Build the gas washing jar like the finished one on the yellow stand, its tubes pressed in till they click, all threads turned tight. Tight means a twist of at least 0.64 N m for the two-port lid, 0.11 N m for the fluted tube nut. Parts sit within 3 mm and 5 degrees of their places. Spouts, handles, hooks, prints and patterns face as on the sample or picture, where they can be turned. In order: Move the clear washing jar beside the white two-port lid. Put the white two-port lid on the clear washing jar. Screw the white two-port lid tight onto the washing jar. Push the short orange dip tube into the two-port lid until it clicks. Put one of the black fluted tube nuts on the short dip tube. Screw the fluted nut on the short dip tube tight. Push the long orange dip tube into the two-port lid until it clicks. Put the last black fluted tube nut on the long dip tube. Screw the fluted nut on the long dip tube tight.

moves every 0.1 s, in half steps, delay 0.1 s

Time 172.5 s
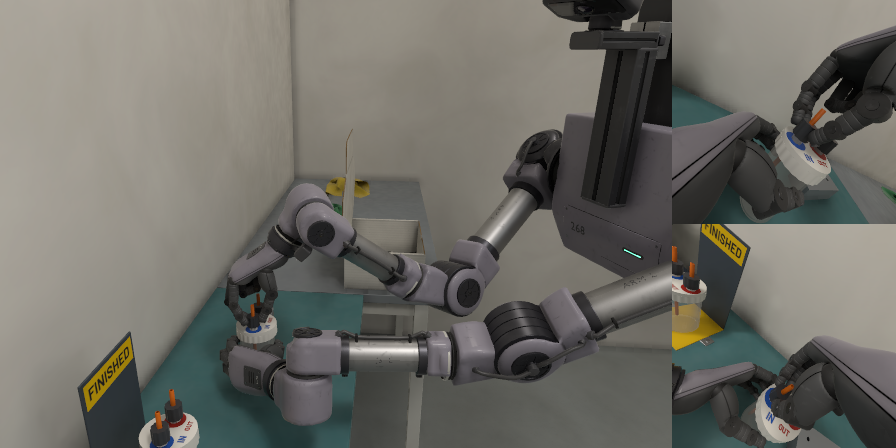C520 R463613443500600498400500504015t514531624i522562625m505561625r488541557l473538553e555606457 L463631448501528596600501499056t515487624i524416625m505415625r486416622l466423609e567600402

R500502498502608498500 Lt506442473i499534492m499521495r497509499
R500500498502602500500r500501499l500501499 Li499534492m499521495r497509499
R502500500502566500500 Li499534492m499521496r497509499
Li499534492m499521496r497509499
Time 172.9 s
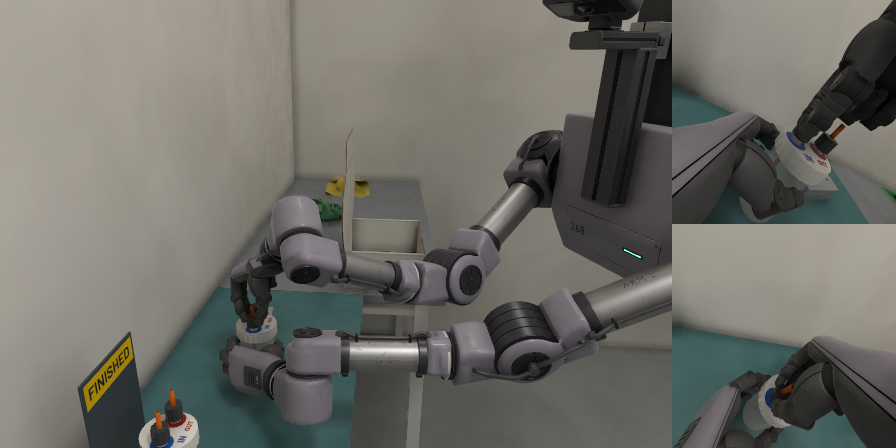C520 R462614443500600499431500572015t514531624i522562625m505561625r488542556l472539552e551595451 L463631448501528596600501499056t515487624i524417625m505415625r486416621l466423609e567600402

R502500500500504500500 Li499534492m499521496r497509499
Li499534492m499521496r497509500
Rt503512497i499493498m500495498 Li499534492m499521495r497509500
R502500500500498500500t501504499i500498499m500498499 Li499534492m499521495r497509499
R502500500500492500500t500499500i500501500m500501500 Li499534492m499521495r497509499
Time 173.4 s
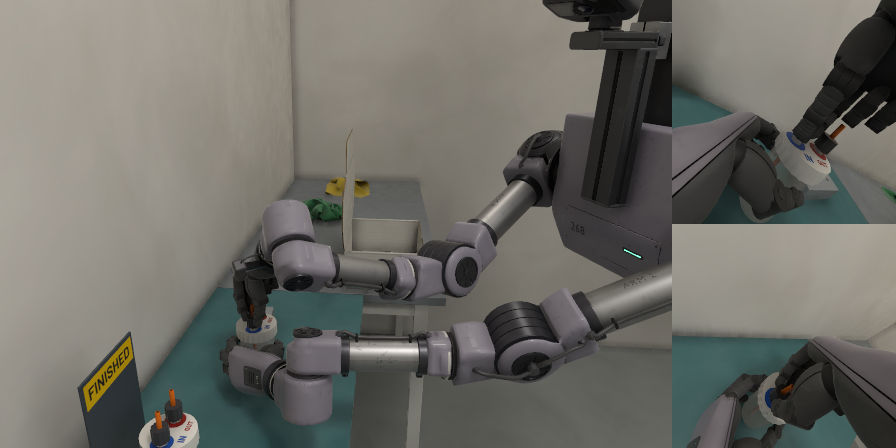C520 R462613443499600500440500580015t514531624i522562625m505561625r488543556l472540551e550593451 L463631448501528596600501499056t515487624i524416625m505415625r486416622l466423609e567600402

R502502500500470500500 Li499534492m499521496r497509499
R502502500500444498500i500501500m500501500 Li499534492m499521496r497509499
R502502500500422498500t500499500m500501500 Li499534492m499521496r497509499
R502502500500404500500t500497500i500503500m500503500 Li499534492m499521495r497509499
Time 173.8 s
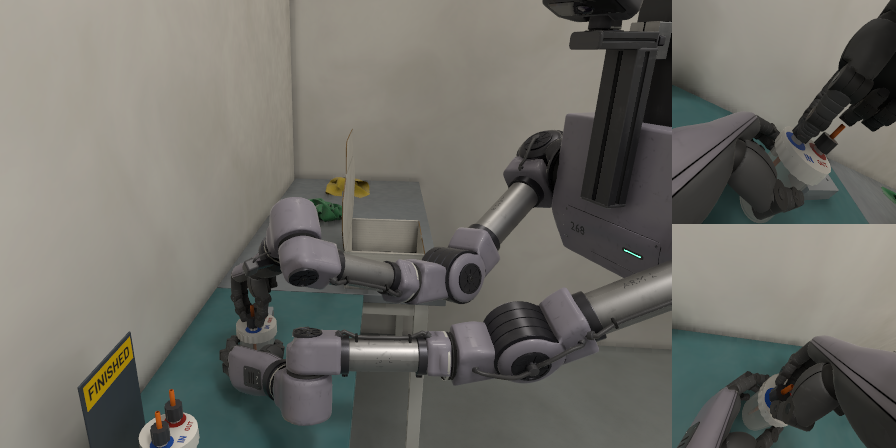C520 R463613443500600500424500565019t514529624i522564626m505562625r488543556l472540551e552597451 L463631448501528596600501499056t515487624i524416625m505415625r486416621l466423609e567600402

R502500502500398502500t500496500m500504500 Li499534492m499521495r497509500
R502500502500396500500t500498500m500502500 Li499534492m499521495r497509500
R502500502500398500500i500502500m500502500r500499504l500499503 Li499534492m499521496r497509499
R502500502500396500500r500499505l500499504 Li499534492m499521496r497509499
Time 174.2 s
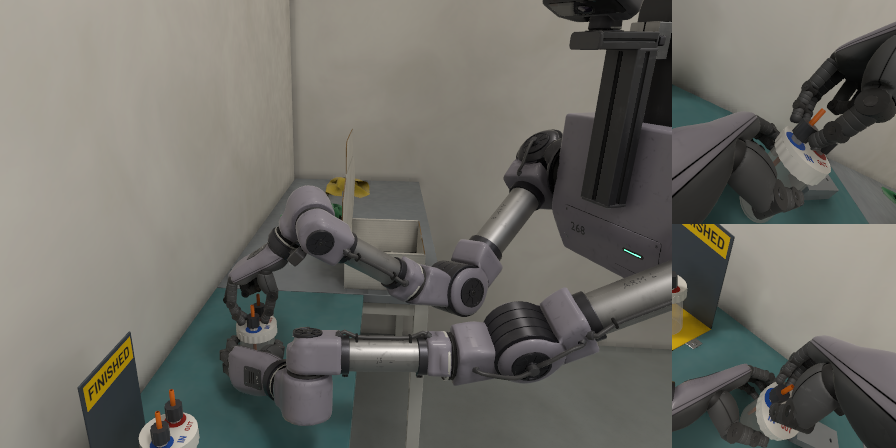C520 R463614443500600500400500498025t514526624i522567626m505566625r488543556l472540551e555606457 L463631448501528596600501499056t515486624i524416625m505415625r486416622l466423609e567600402

R502500502498396500500r500499505l500499505 Li499534492m499521496r497509499
R500500502498396498500r500499505l500499505 Li499534492m499521495r497509499
R500500502500396498500r500499505 Li499534492m499521495r497509499
R500500502500396498500r500499504l500499503 Li499534492m499521495r497509499
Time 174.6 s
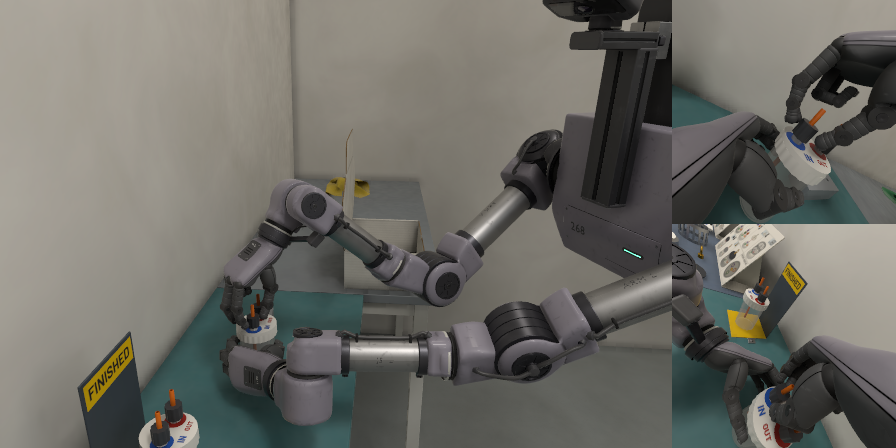C520 R463614443500600500428500430026t514526624i522568626m505567625r488541562l473538557e547606470 L463631448501528596600501499056t515487624i524416625m505415625r486416621l466423609e567600402

R502500502500396498500 Li499534492m499521496r497509500
R502500504498398498500 Li499534492m499521496r497509500
R502500502498420498500 Li499534492m499521496r497509500
R500500504500442498500t500499501 Li499534492m499521495r497509499
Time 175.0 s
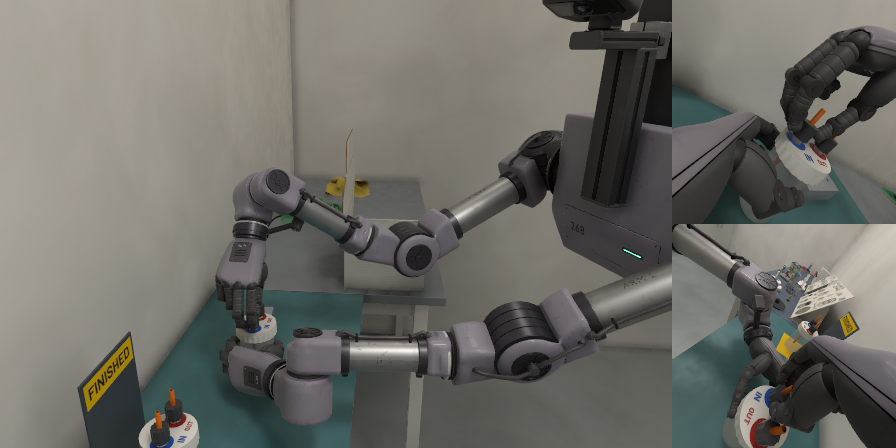C520 R463613443500600500503500400025t515528624i522568626m505567625r489540566l473537560e533588478 L463631448501528596600501499056t515487624i524416625m505415625r486416622l466423609e567600403

R502502502500454498500 Li499534492m499521495r497509499
R500502502500458498500 Li499534492m499521495r497509499
R502500500500462500500 Li499534492m499521496r497509499
R502498500500478500500 Li499534492m499521496r497509499
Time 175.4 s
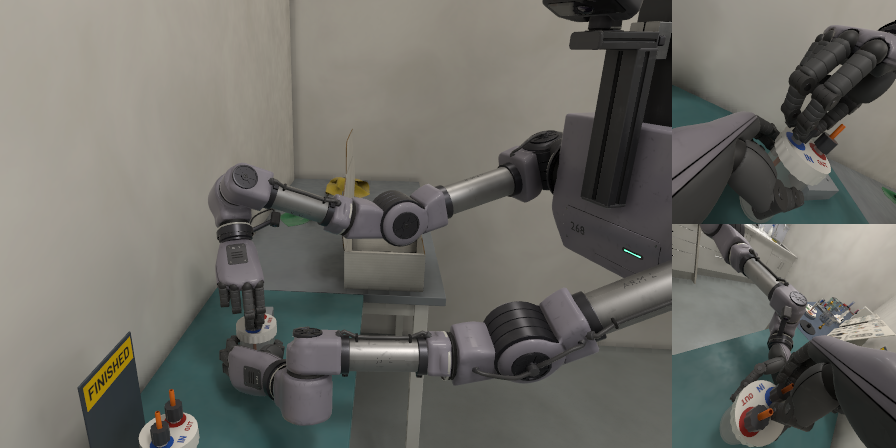C520 R462614444501600500533500405026t515526625i522568626m505567625r489540566l473537560e529576477 L463631448501528596600501499056t515487624i524416625m505415625r486416621l466423609e567600403

Li499534492m499521496r497509499
R502502502 Li499534492m499521495r497509499
Li499534492m499521495r497509499
Li499534492m499521496r497509500
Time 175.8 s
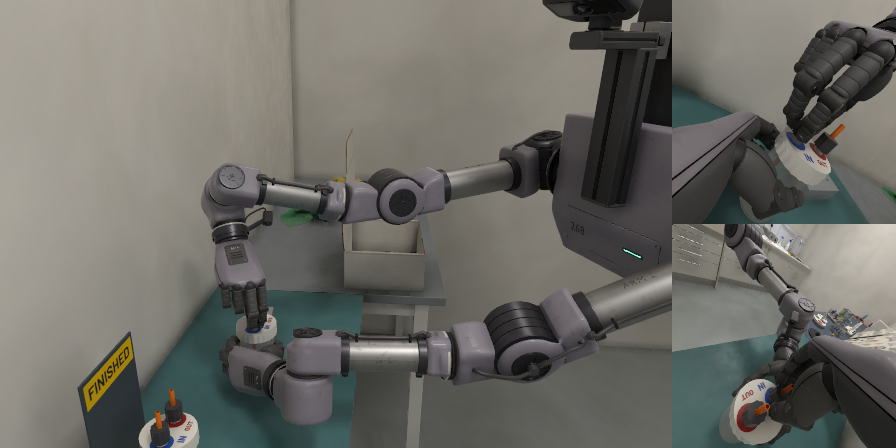C520 R462613444501600500542500409026t515526625i522568626m505567625r489540566l473537560e527567476 L463631448501528596600501499056t515487624i524416625m505415625r486416621l466423609e567600402

Rt500504500i500496500m500497500 Li499534492m499521496r497509500
Rt500507500i499494500m500495500 Li499534492m499521496r497509500
Ri499494500m500495500 Li499534492m499522495r497509499
R502500500500502500500t500506500m500495500 Li499534492m499522495r497509499
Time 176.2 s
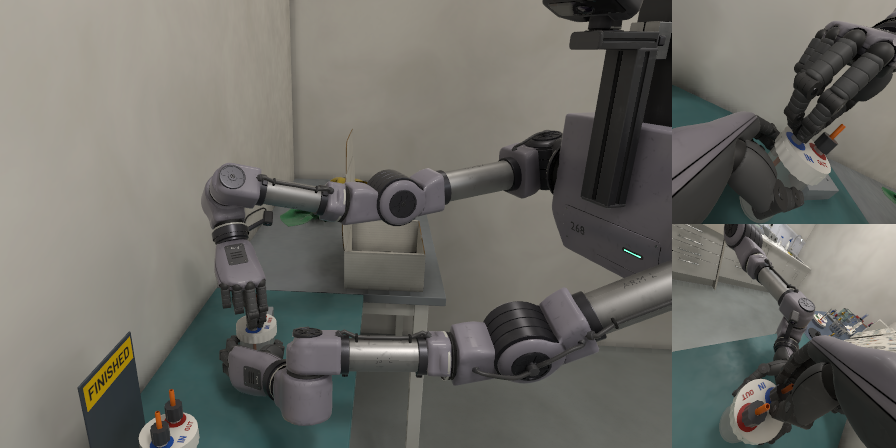C520 R462613444500600500541500409020t515530625i522565626m505564626r489540566l473537560e528567476 L463631448501528596600501499056t515486624i524416625m505415625r486416622l466423609e567600402

R502500500500508500500t501506498i500496499m500498499 Li499534492m499521495r497509499
R502502500500520500500t501512496i499493498m500495498r500500498l500500498 Li499534492m499521495r497509499
R502502500500534500500t502518493i499490496m500492496r500500497 Li499534492m499521496r497509499
R502502500500556500500t502519493l500500497 Li499534492m499521496r497509499
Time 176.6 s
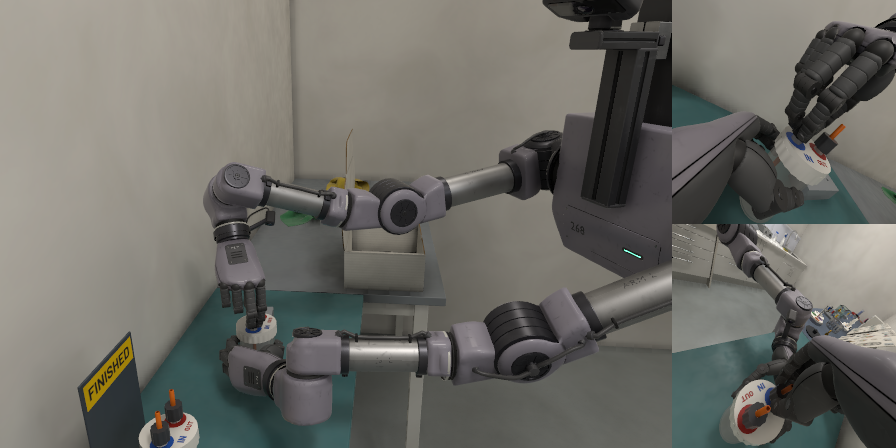C520 R462613444500600500535500406016t515532625i522563626m505563626r489540565l473537559e529574476 L463631448501528596600501499056t515486624i524416625m505415625r486416621l466423609e567600402

R502502500500572500500t502518494i499490497r500500497 Li499534492m499521496r497509499
R502500500500584500500r500500497l500500498 Li499534492m499522495r497509499
R502500498500598500500l500500498 Li499534492m499522495r497509499
R502500498500604500500r500501497l500500498 Li499534492m499522495r497509500
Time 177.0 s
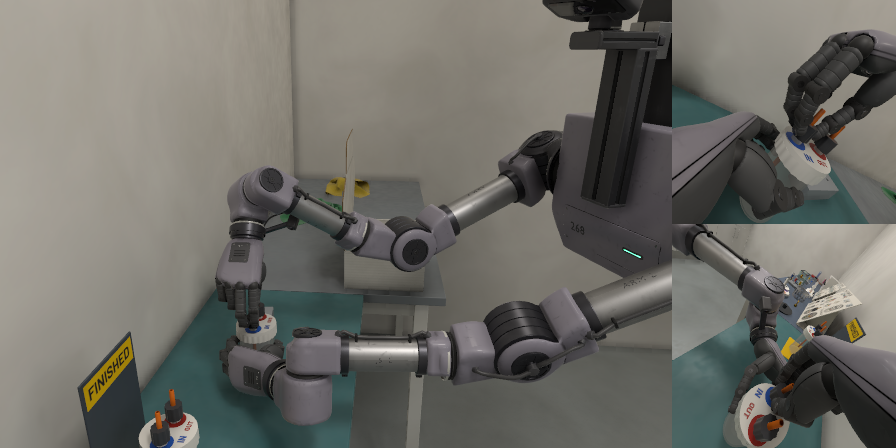C520 R463614444500600500487500401015t515533624i522563626m505562625r489540561l473537556e536594478 L463631448501528596600501499056t515486624i524416625m505415625r486416621l466423609e567600402

R502500498500608500500 Li499534492m499522495r497509500
R502500498500608500500r500501497l500501498 Li499534492m499522496r497509499
R500500498500610500500 Li499534492m499522496r497509499
R500500498502608500500 Li499534492m499522495r497509499
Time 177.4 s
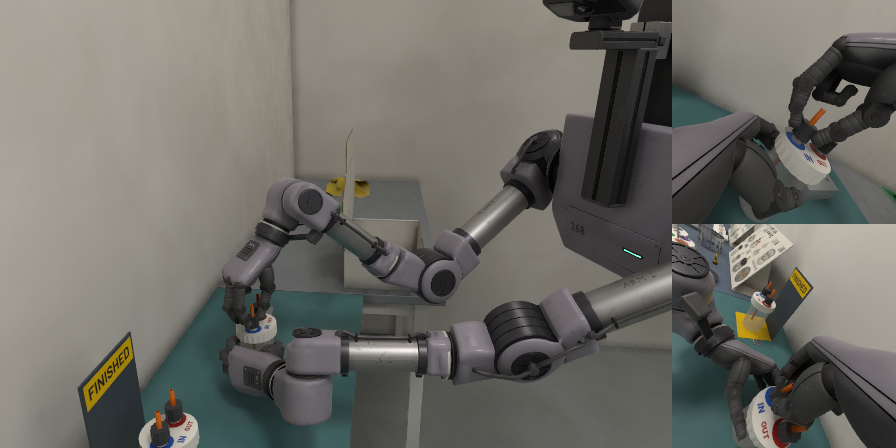C520 R463614443501600499421500439015t515533624i522563626m505562625r488541558l473538554e548607468 L463631448501528596600501499056t515486624i524416625m505415625r486416622l466423609e567600402

R500500498502608500500r500501499l500501498 Li499534492m499522495r497509499
R500502498502610500500 Li499534492m499522495r497509499
R500500498502608500500 Li499534492m499522495r497509499
R500500500502608498500 Li499534491m499522495r497509500
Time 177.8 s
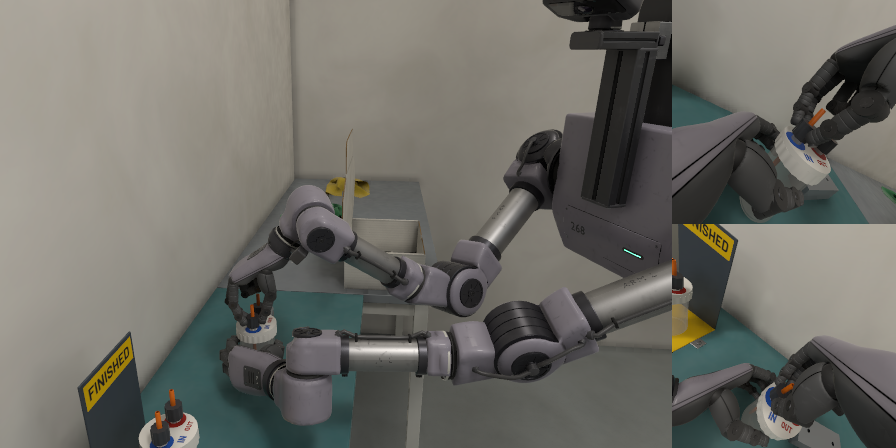C520 R463614443500600498401500514015t514532624i522563626m505562625r488542556l472539551e556605455 L463631448501528596600501499056t515486624i524416625m505415625r486416621l466423609e567600402

R500502500502608498500 Lt507442473i499534492m499522495r497509500
R500500500502586500500 Li499534492m499522495r497509499
R500500502502542502500 Li499534492m499522495r497509499
Li499534492m499522495r497509499
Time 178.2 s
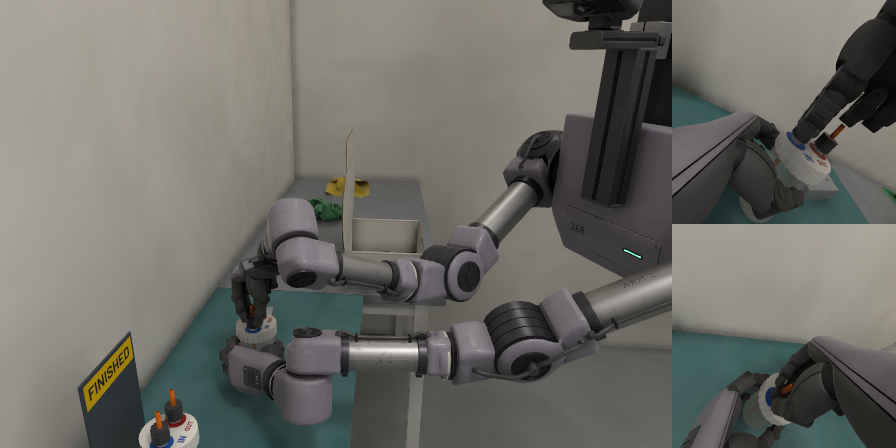C520 R462614443500600499436500577015t514532624i522563626m505562625r488543556l472539551e551594451 L463631448501528596600501499056t515486624i524416625m505415625r486416622l466423609e567600403

Rt503515495i499492497m500494497l500501500 Li499534492m499522495r497509499
Rt503517495i499491497m500493497 Li499534491m499522495r497509499
R502500500t501509498i500495499m500497499 Li499534492m499522495r497509499
R502500500500496500500t500501500i500500501m500500501l500499500 Li499534492m499522495r497509500
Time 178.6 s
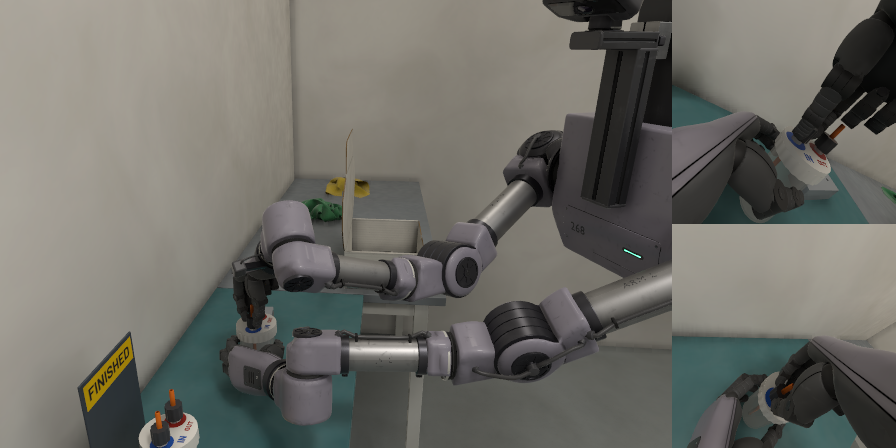C520 R462614443499600500440500580015t515532624i522562625m505562625r488543556l472540551e550593451 L463631448501528596600501499056t515486624i524416625m505415625r486416621l466423609e567600402

R502500500500480498500t499500500i500501500m500501500 Li499534492m499522495r497509500
R502500500500456498500m500501500 Li499534492m499522495r497509499
R502502500500432500500t500500499i500501499m500501499 Li499534492m499522495r497509499
R502502500500414500500t500499500i500502500m500502500 Li499534492m499522495r497509499
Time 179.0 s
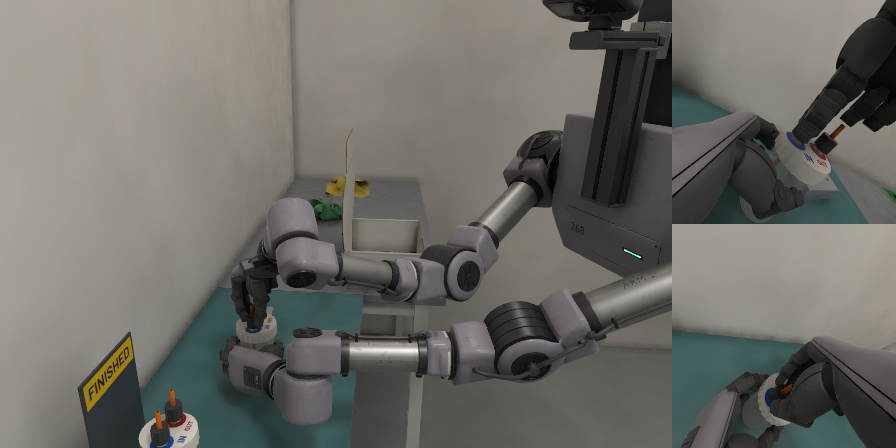C520 R462613443500600500428500569018t514530625i522564626m505563625r488543556l472539551e552596451 L463631448501528596600501499056t515486624i524416625m505415625r486416622l466423609e567600403

R502502500500400500500t500495499i500505500m500505500 Li499534492m499522495r497509499
R502500502500396500500i500503500r500498505l500499504 Li499534492m499522495r497509499
R502500502500394500500t501497500m500502500r500497506 Li499534492m499522495r497509499
R502500502498396500500t501500500r500498506l500499505 Li499534492m499522495r497509500
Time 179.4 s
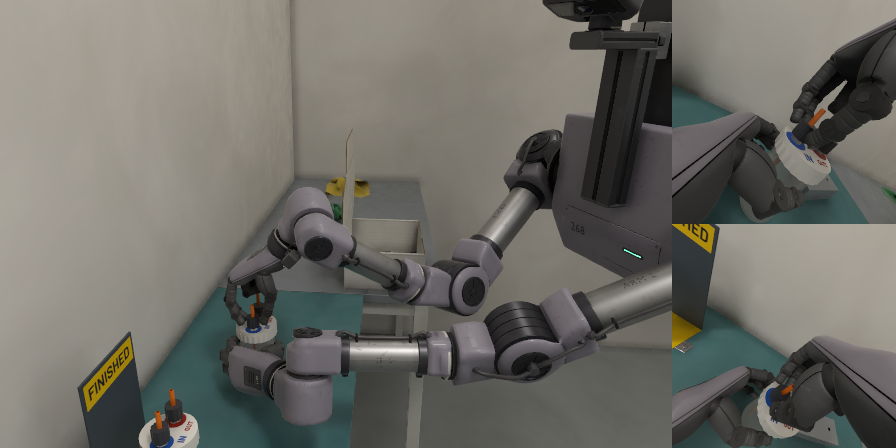C520 R463614443500600500400500508026t514526624i522568626m505567625r488542557l473539552e555605456 L463631448501528596600501499056t515486624i524416625m505415625r486416621l466423609e567600402

R502500500498396500500r500500505l500499505 Li499534492m499522495r497509500
R502500502500396500500 Li499534492m499521495r497509500
R502500502500396498500 Li499534492m499522495r497509499
R502500502498398498500r500500501 Li499534492m499522495r497509499
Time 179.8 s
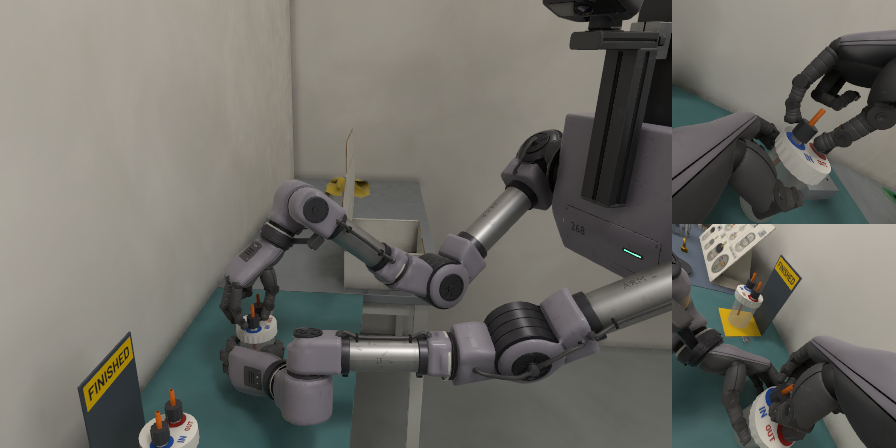C520 R463614443500600500423500437026t515526624i522568626m505568625r489540565l473537559e548606468 L463631448501528596600501499056t515486624i524416625m505415625r486416622l466423609e567600402

R500500500498398498500 Li499534492m499521496r497509499
R500500502500396498500 Li499534492m499521496r497509499
R500500502498408498500 Li499534492m499521495r497509499
R502500502498432498500 Li499534492m499522495r497509499
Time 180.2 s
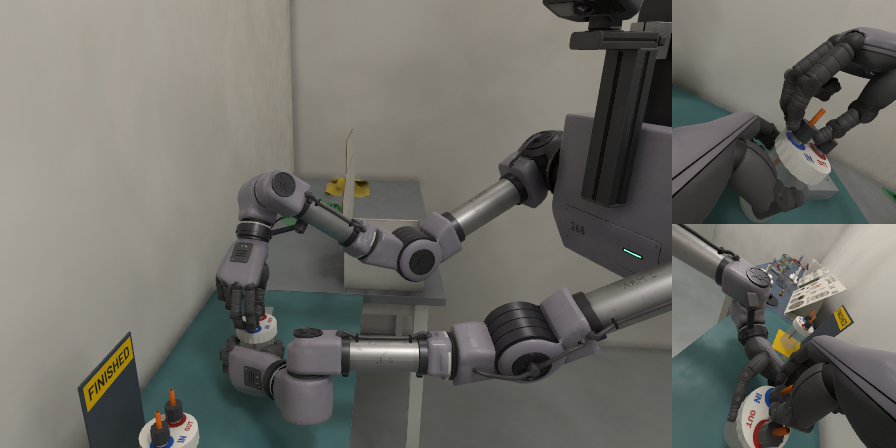C520 R463614443500600501486501401025t516527624i522568626m505568625r489540566l473537559e536595477 L463631448501528596600501499056t516486624i524416625m505415625r486416621l466423609e567600403

R502502504500448498500 Li499534492m499521495r497509499
R502502502500456498500 Li499534492m499521496r497509500
R500500500500460500500 Li499534492m499521496r497509500
R502498500500470500500 Li499534492m499521496r497509499
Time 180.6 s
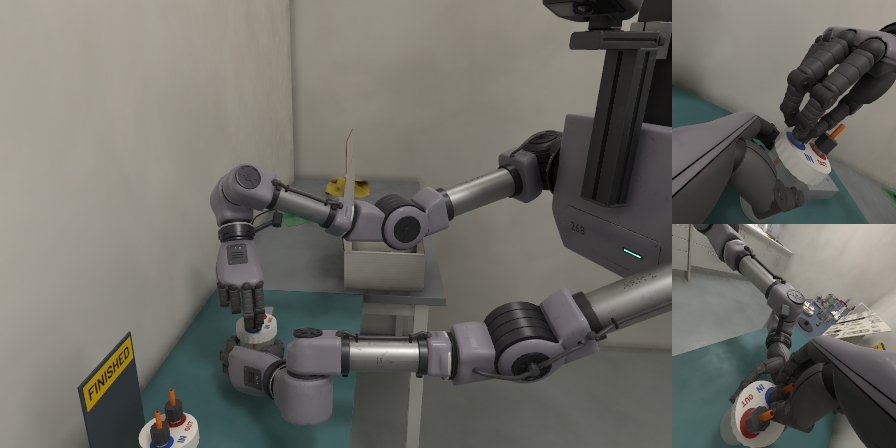C520 R462614444501600500529500404026t515527624i522568626m505568625r489540566l473537559e530578477 L463631448501528596600501499056t516486624i524416625m505415625r486416621l466423609e567600402

Li499534492m499521495r497509499
Li499534492m499521495r497509499
Li499534492m499521496r497509499
R502502500i500498500 Li499534492m499521496r497509499
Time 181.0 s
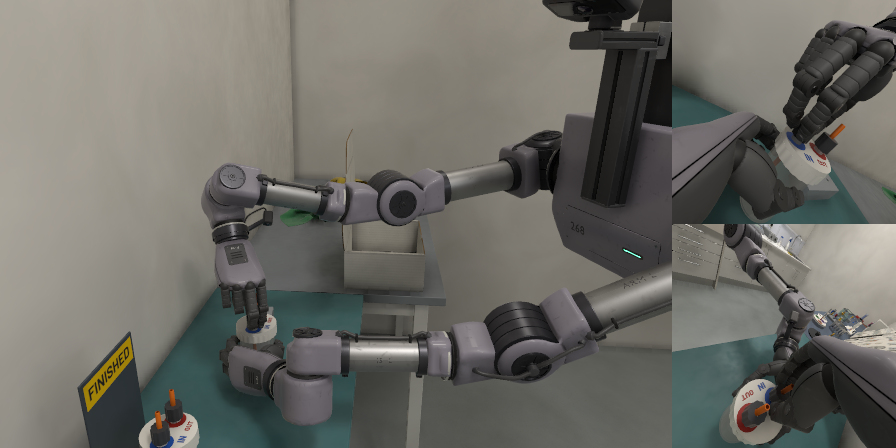C520 R462613444500600500541500409026t515527624i522568626m505568625r489540566l473537559e528568476 L463631448501528596600501499056t516486624i524416625m505415625r486416621l466423609e567600402

Rt500503500i500495500m500496500 Li499534492m499521496r497509499
Rt500504500i499494500m500495500 Li499534492m499521496r497509500
R502500500500502500500i499494500m500495500 Li499534492m499521495r497509500
R502502500500504500500t500503500i500499499m500495500 Li499534492m499521495r497509499
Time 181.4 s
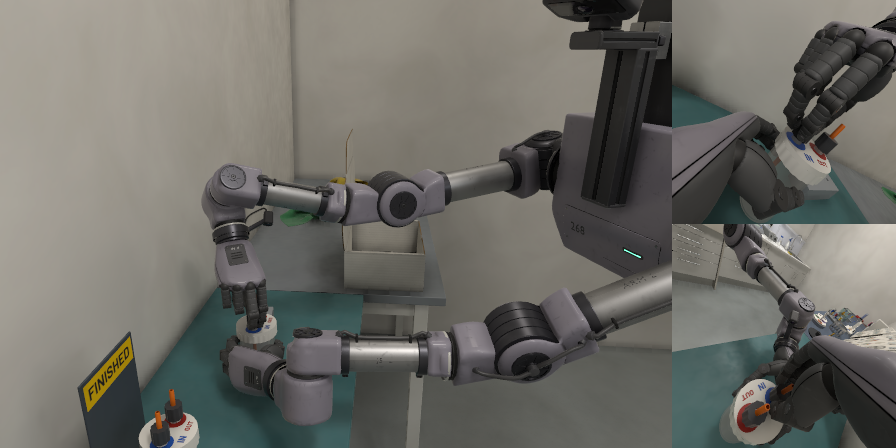C520 R463614444500600500541500409020t515529624i522564626m505564625r489540566l473537559e528568476 L463631448501528596600501499056t516486624i524416625m505415625r486416621l466423609e567600402

R502502500500512500500t500499500m500495500 Li499534492m499521495r497509499
R500502500500524500500t500506499i499494499m500497499 Li499534492m499521496r497509499
R502502500500544500500t501515495i499489497m500494496r500500498l500501498 Li499534492m499521496r497509499
R502502502500564500500t502524491i499485495m500490494r500500497l500500497 Li499534492m499521496r497509499
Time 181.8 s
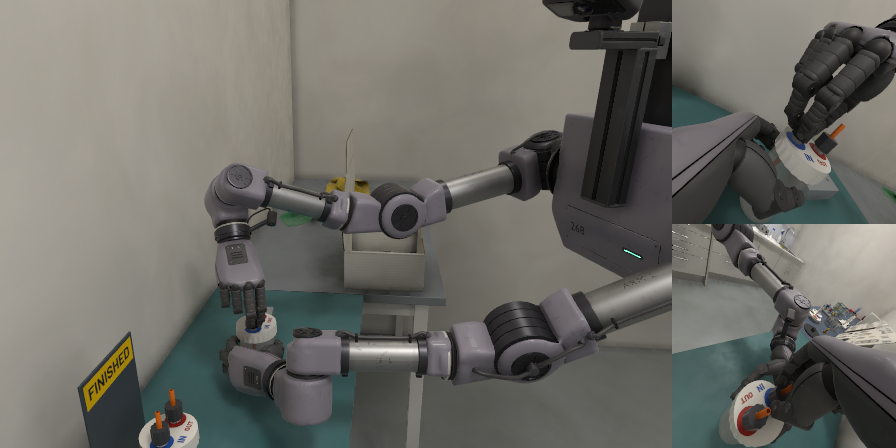C520 R462614443500600500532500405017t515529624i522563625m505561626r489540566l473537559e529576477 L463631448501528596600501499056t516486624i524416625m505415625r486416621l466423609e567600402

R504504502500578500500t503526490i499485495m500489495 Lt506442473i499534492m499521495r497509499
R502502500500588500500r500500497l500500498 Li499534492m499522495r497509499
R502502498500596500500t504524491m500489495r500500497l500500498 Li499534492m499521495r497509500
R502502498500598500500l500500498 Li499534492m499521496r497509500
